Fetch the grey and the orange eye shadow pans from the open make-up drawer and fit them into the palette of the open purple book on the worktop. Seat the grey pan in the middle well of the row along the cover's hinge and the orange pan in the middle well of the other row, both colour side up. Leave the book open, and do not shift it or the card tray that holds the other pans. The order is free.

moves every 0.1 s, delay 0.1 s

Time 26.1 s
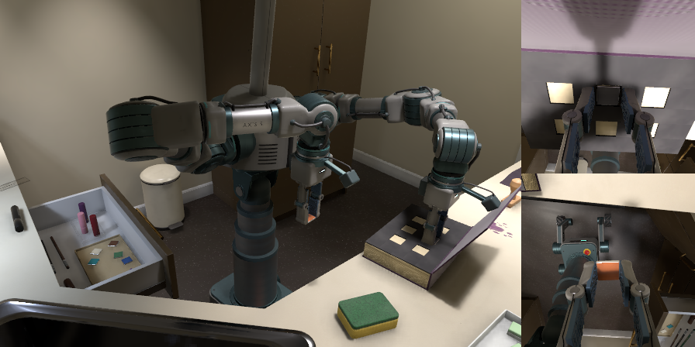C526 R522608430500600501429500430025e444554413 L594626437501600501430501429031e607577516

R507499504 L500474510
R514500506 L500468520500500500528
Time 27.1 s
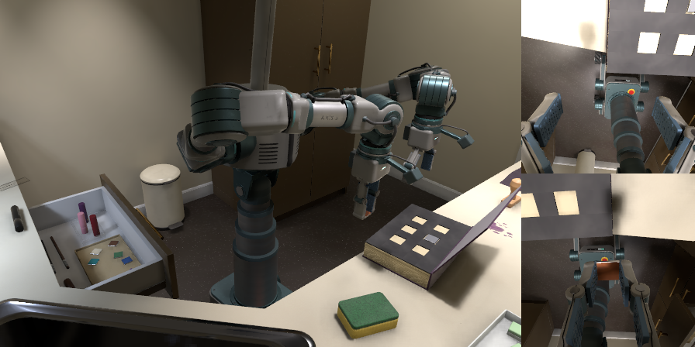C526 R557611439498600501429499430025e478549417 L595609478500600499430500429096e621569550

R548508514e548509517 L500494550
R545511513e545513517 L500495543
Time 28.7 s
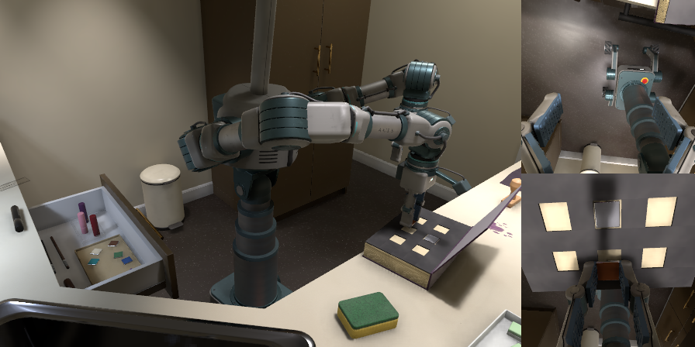C526 R584622446500600500429500429025e507556428 L596607501500600500430500429096e624571574

hold
R499501499
R499504499
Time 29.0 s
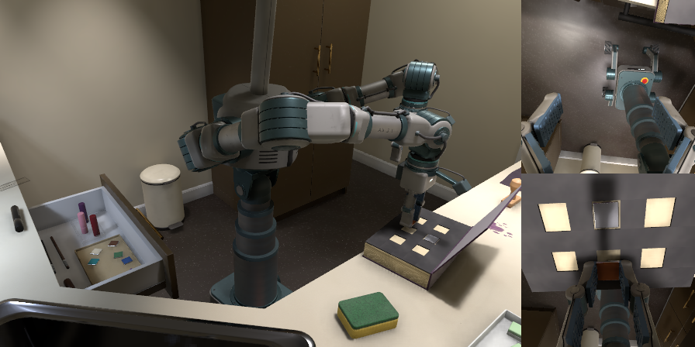C526 R584622446500600500429500429025e507557428 L596607501500600500430500429096e624571574

R499506499
R499506499
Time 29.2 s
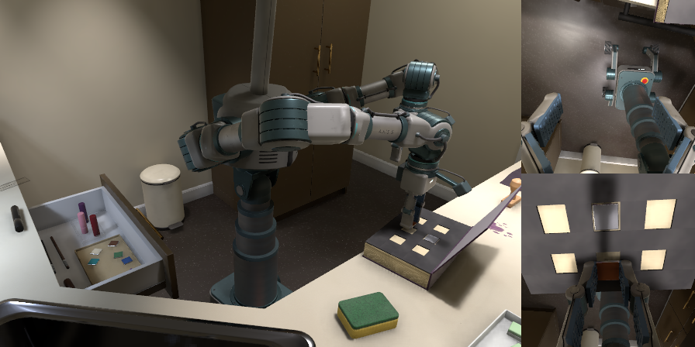C526 R585623446500600500429500429025e507557427 L596607501500600500430500429096e624571574

R499505499
R498503499
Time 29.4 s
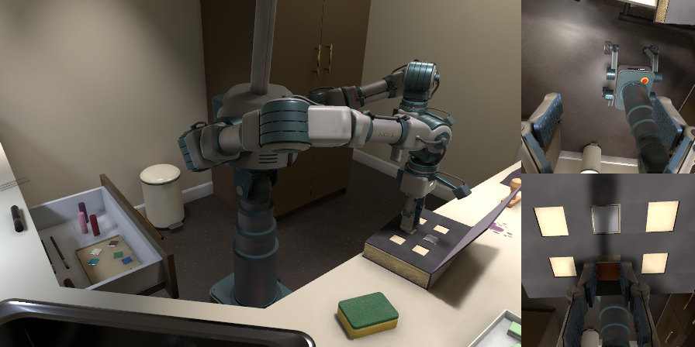C526 R585625446500600500429500429025e507558427 L596607501500600500430500429096e624571574

hold
R498499500
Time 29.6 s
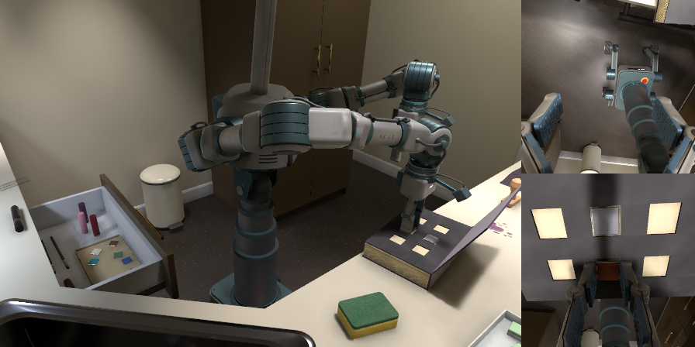C526 R585626445500600500429500429025e507559427 L596607501500600500430500429096e624571574

hold
hold
R499499500500499499500
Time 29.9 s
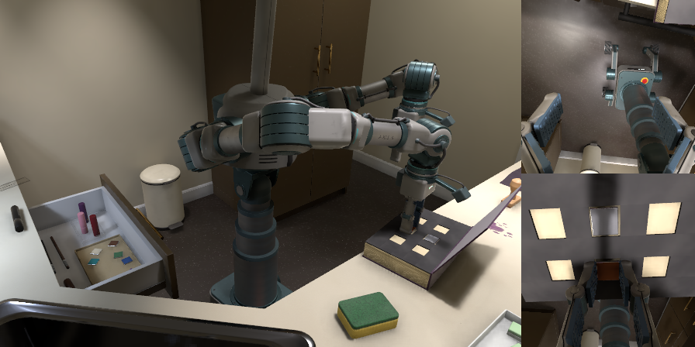C526 R585626445500600500429500429025e507559427 L596607501500600500430500429096e624571574

R499499500500499499510
R499499500500500499506
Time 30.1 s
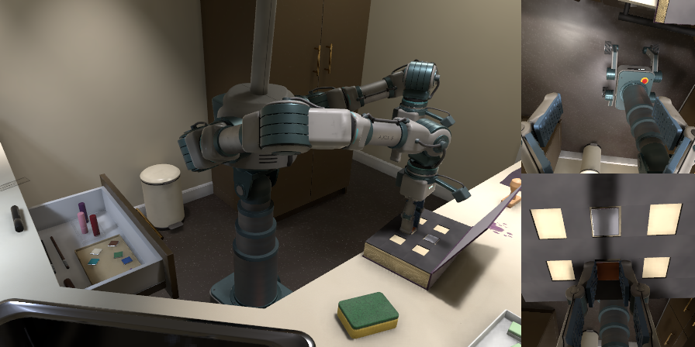C526 R585626445501600500430500429025e507559427 L596607501500600500430500429096e624571574

hold
hold
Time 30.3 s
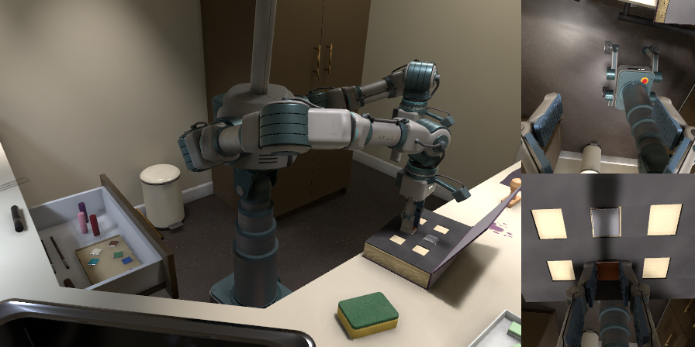C526 R585626445501600500430500429025e507559427 L596607501500600500430500429096e624571574

hold
hold
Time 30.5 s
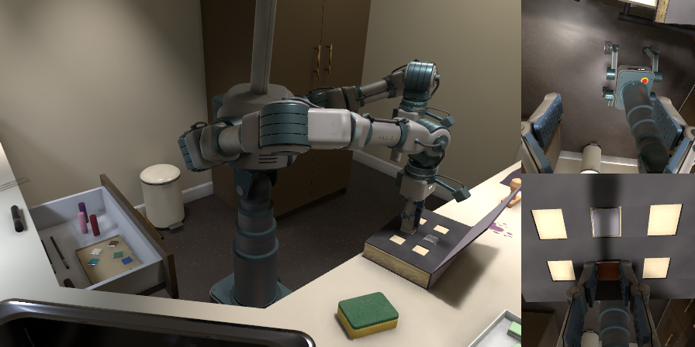C526 R585626445501600500430500429031e507559427 L596607501500600500430500429096e624571574

R498498500
R498492500
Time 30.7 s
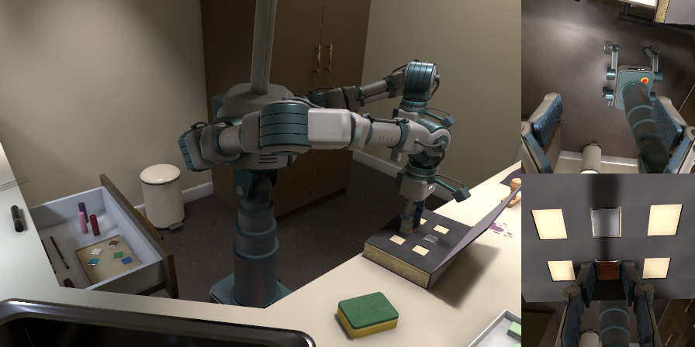C526 R585626445501600500430500429031e507559427 L596607501500600500430500429096e624571574

R497483501500500500516
R494473503e497488505
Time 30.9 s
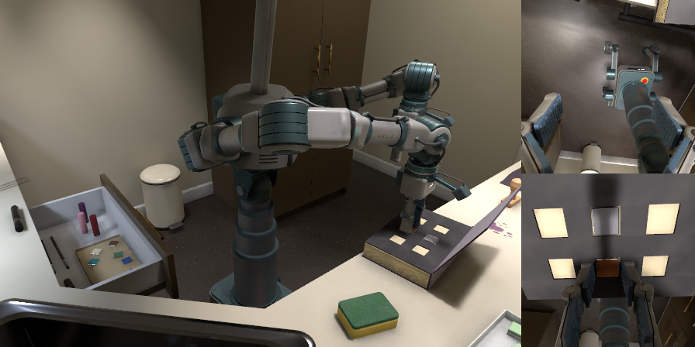C526 R585623445501600500430500429031e506557427 L596607501500600500430500429096e624571574

R488467507500500500540e493484505 L498498500
R477465514500500500540e485481502
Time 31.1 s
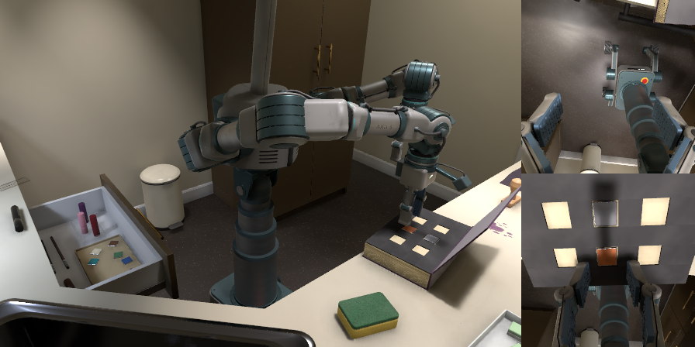C526 R583616447501600500430500429060e504553428 L596607501500600500430500429096e624571574

R468467520500500501536e478480500
R463470523e476480499
